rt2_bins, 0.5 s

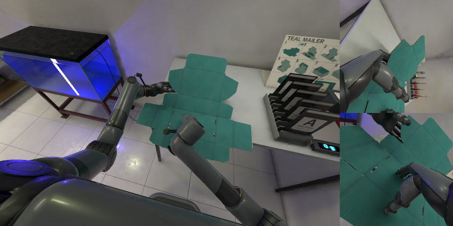R 462 18 800, 4 -1 -100, 100 7 4, 96, tips 17 -12 122, 29 106 124, 6 106 125, -18 107 121. L 650 114 896, -11 -98 17, -88 17 43, 96, tips 17 13 122, 29 -107 123, 6 -107 125, -18 -107 121. Base. Camera 121 17 1369, 59 14 -79, 23 -97 0

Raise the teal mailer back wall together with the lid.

0 127 128 122 128 129 128 0 128 128 128 128 128 128 128 128 128 128 128 128 128 128 128 128 128 128 0 128 128 128 128 128 128 128 128 128 128 128 128 128 128 128
